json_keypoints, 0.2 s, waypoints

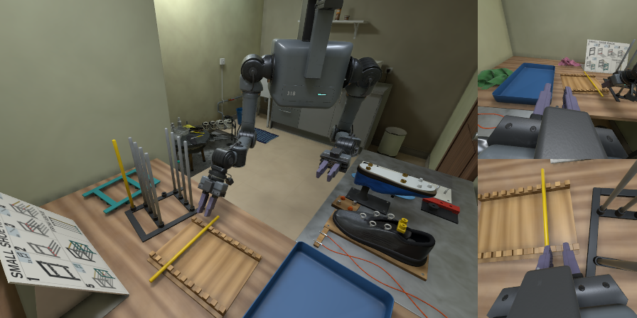R 483 -406 69, 53 -30 -79, -47 -88 1, 23. L 446 8 230, 78 -61 -14, -62 -78 -9, 26. Base. Camera 1069 -276 644, -86 -1 -51, -3 100 3
{"right": {"points": [419.0, -370.3, 164.1, 493.3, -386.8, 68.8, 472.9, -424.9, 69.3]}, "left": {"points": [352.4, 80.2, 247.3, 432.2, -10.5, 228.3, 460.7, 25.6, 232.4]}, "base": [0.0, 0.0, 0.000]}

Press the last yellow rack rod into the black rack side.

{"right": {"points": [467.2, -389.1, 175.6, 528.0, -397.3, 70.3, 506.8, -434.9, 69.8]}, "left": {"points": [352.5, 80.0, 247.1, 432.1, -10.7, 228.2, 460.7, 25.3, 232.2]}}
